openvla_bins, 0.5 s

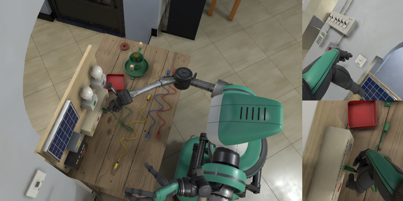R -251 58 1469, -69 62 37, 18 -35 92, 13, tips 17 27 106, 17 67 108, 6 44 73, -10 40 65, -21 39 59. L -43 263 892, -86 -42 30, 50 -56 66, 96, tips 15 12 123, 21 -106 124, 4 -106 125, -13 -107 122, -28 -104 102. Base. Camera 1423, 4 -43 -90

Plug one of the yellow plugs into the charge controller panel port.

182 132 91 141 113 108 33 128 128 128 128 128 128 128 128 128 128 128 129 128 128 128 128 128 128 128 128 128 255 128 128 128 128 128 128 128 128 128 128 128 128 128 128 128 128 128 128
